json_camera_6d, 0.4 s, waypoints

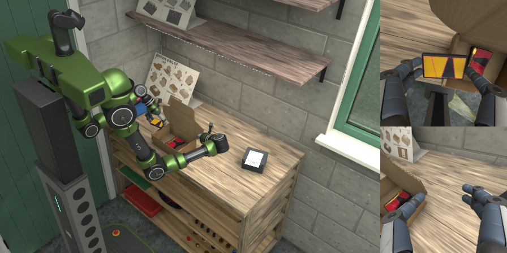R 110 51 1934, 15 -11 98, 98 11 -13, 72, tips 0 -46 146, 12 44 147, -12 44 147. L -195 -27 2102, 13 66 74, 82 35 -45, 82, tips 0 51 146, 12 -49 147, -12 -48 147. Camera 2274, 0 -78 -62
{"right": {"position": [0.110, 0.051, 1.934], "rotation": [0.091, -0.988, -0.124, 0.985, 0.108, -0.135], "gripper": 0.072, "thumb": [0.000, -0.046, 0.146], "index": [0.012, 0.044, 0.147], "middle": [-0.012, 0.044, 0.147]}, "left": {"position": [-0.195, -0.027, 2.102], "rotation": [0.552, -0.670, 0.497, 0.824, 0.348, -0.447], "gripper": 0.082, "thumb": [0.000, 0.051, 0.146], "index": [0.012, -0.049, 0.147], "middle": [-0.012, -0.048, 0.147]}}

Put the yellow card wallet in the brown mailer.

{"right": {"position": [0.111, 0.052, 1.934], "rotation": [0.092, -0.988, -0.125, 0.985, 0.108, -0.134], "gripper": 0.072, "thumb": [0.000, -0.046, 0.146], "index": [0.012, 0.044, 0.147], "middle": [-0.012, 0.044, 0.147]}, "left": {"position": [-0.114, 0.019, 2.056], "rotation": [0.661, -0.621, 0.422, 0.734, 0.419, -0.534], "gripper": 0.067, "thumb": [0.000, 0.043, 0.146], "index": [0.012, -0.044, 0.147], "middle": [-0.012, -0.041, 0.147]}}
